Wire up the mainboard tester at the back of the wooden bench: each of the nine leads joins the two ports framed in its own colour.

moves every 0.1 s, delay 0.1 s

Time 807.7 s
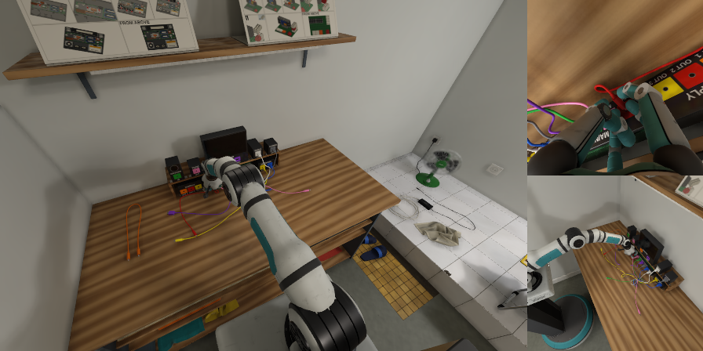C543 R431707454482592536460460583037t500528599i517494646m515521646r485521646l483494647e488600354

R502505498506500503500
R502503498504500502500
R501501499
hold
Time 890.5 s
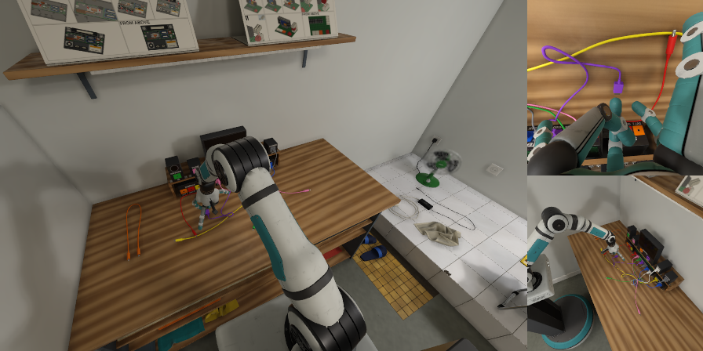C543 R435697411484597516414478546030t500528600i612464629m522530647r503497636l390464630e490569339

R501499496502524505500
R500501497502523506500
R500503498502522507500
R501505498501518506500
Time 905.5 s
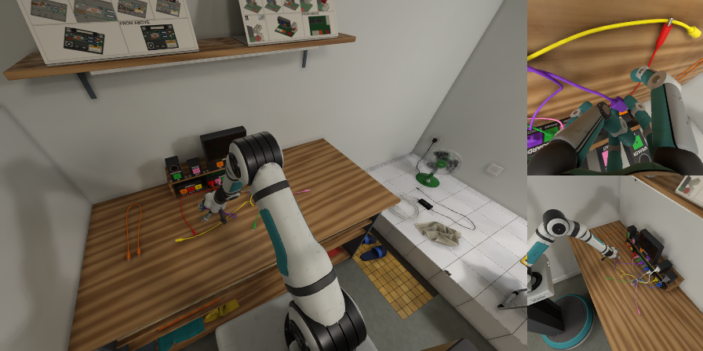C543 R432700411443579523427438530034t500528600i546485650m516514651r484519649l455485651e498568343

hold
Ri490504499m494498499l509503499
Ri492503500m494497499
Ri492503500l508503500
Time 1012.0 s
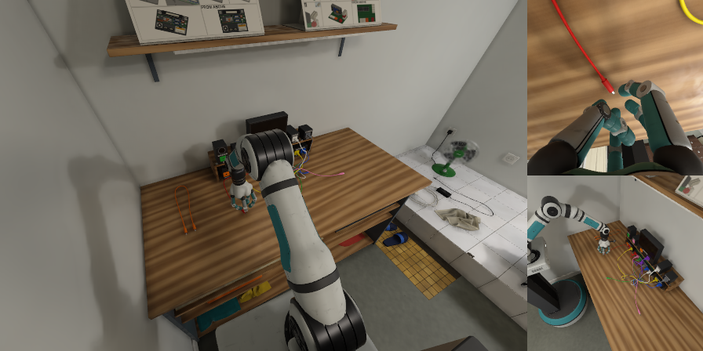C543 R476696407510599491576486436035t500528600i521493646m514520647r486520647l479493647e502569341

hold
hold
hold
hold
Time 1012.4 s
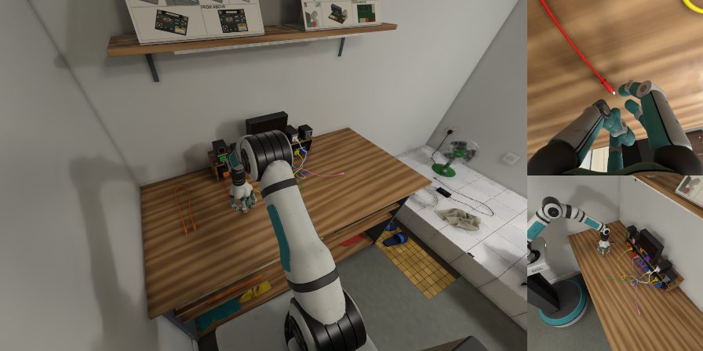C543 R476697407511599489571485431035t500528600i521493646m514520647r486520647l479493647e501571342

hold
hold
R502498500
hold
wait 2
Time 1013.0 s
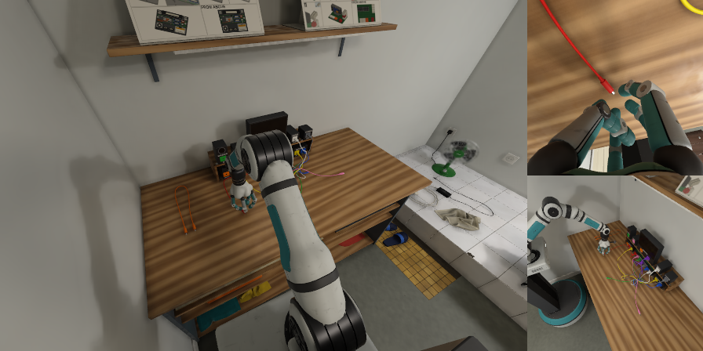C543 R477697407511599489571485431035t500528600i521493646m514520647r486520647l479493647e502570341

hold
hold
hold
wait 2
R494504503501502500500
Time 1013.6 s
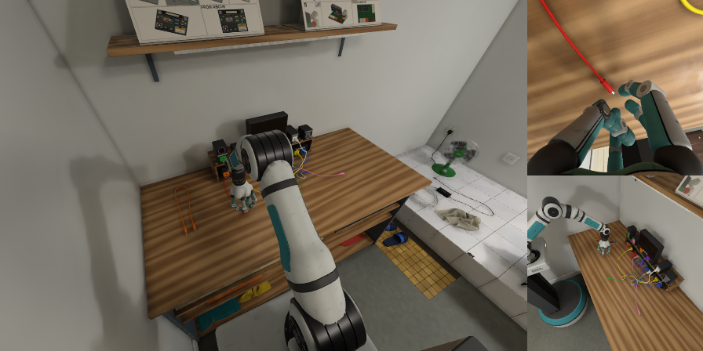C543 R477697407511599489571485431035t500528600i521493646m514520647r486520647l479493647e501570341

R488508507501504500500
R485510510500504500500
R486510509500504500500
R492510505
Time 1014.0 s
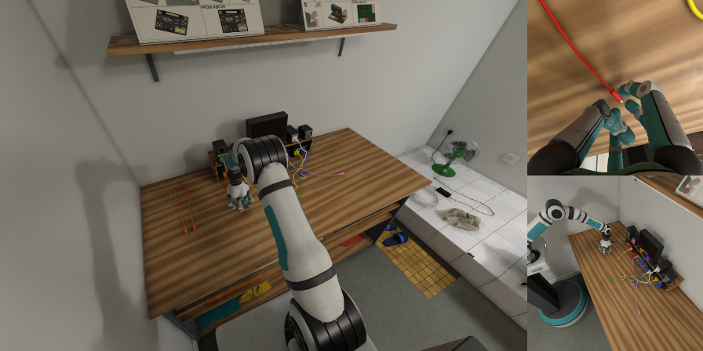C543 R471701411510599489567485428035t500528600i521493646m514520647r486520647l479493647e499575344

R498509501
R501507500
R501505500
hold
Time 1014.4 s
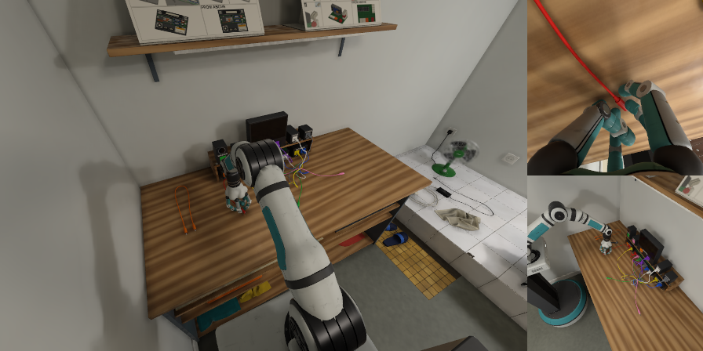C543 R470705411510599489566485427035t500528600i521493646m514520647r486520647l479493647e497579346

R501500499
hold
hold
hold
Rm497496500r503496500
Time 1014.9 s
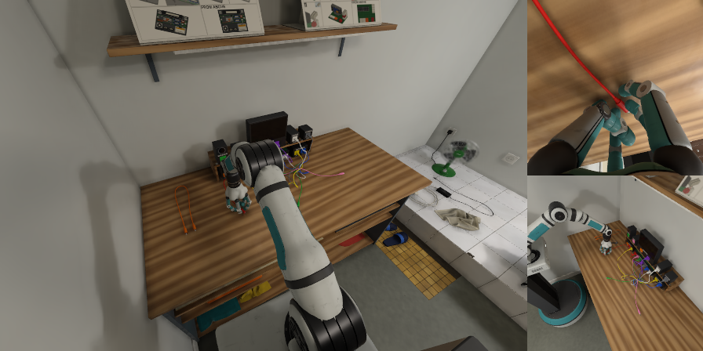C543 R470705411510599489566485427035t500528600i521493646m514520647r486520647l479493647e497579346

hold
Rm497496500r503496500
Rm497496500r503496500
Rm497496500r503496500
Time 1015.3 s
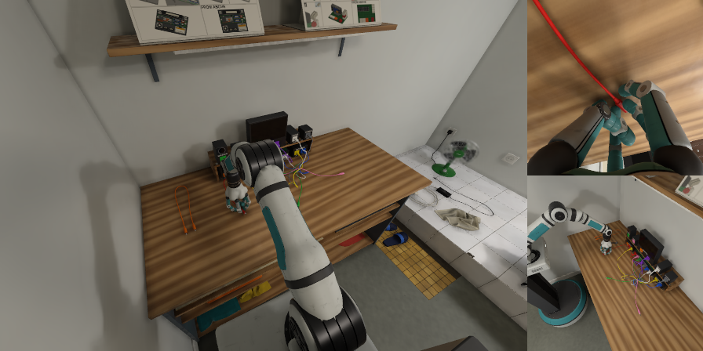C543 R470705411510599489566485427030t500528600i521493647m512517647r488517647l479493647e497579346

Rm497496500r502496500
R501500500m497496500r502496500
Rt500500499m496496500r503496500
Rm496496499r504496499
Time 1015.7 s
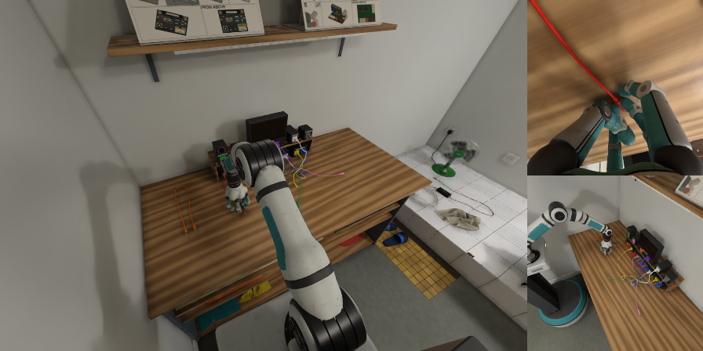C543 R470705411510599489566485427025t500528600i521493646m510513648r489513648l479493647e497579346

Rm494496498r507496498
Rm493497496r508497496
Rm493499497r509500497
hold
hold
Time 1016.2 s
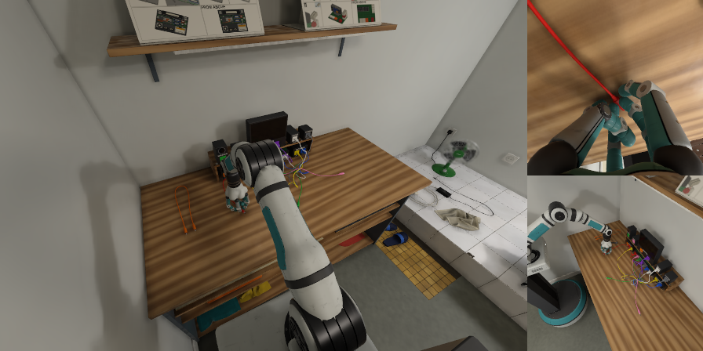C543 R470705412510599489566485427021t500528599i521493646m510510647r490510647l479493647e497580346

hold
hold
R502500499
R502499499
hold
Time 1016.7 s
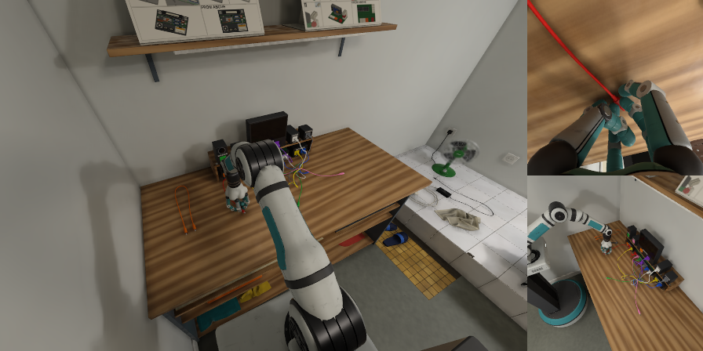C543 R470705412510599489566485427022t500528599i521493646m510510647r490510647l479493647e497579346

R501498499
hold
R501498500
R501498500
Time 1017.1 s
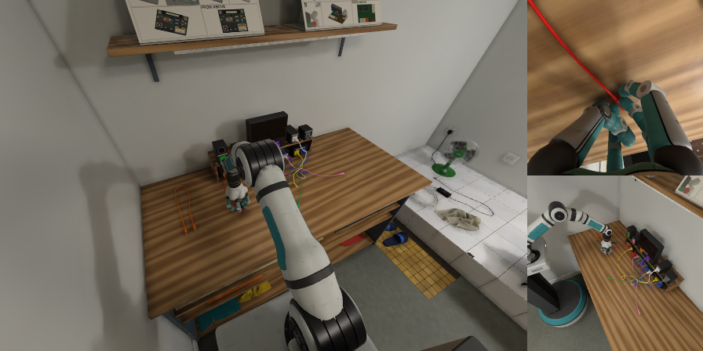C543 R470705411510599489566485427022t500528599i521493646m510511647r491511647l479493647e497579346

hold
R501498499
hold
hold
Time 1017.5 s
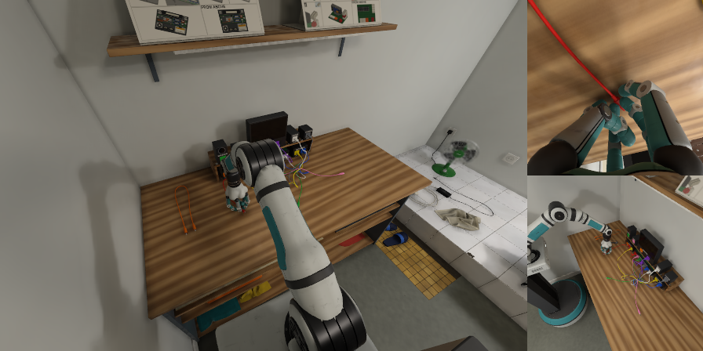C543 R470704411510599489566485427022t500528600i521493646m510511647r491511647l479493647e497579345

hold
R501497500
R501495500
R501492500
R501490499
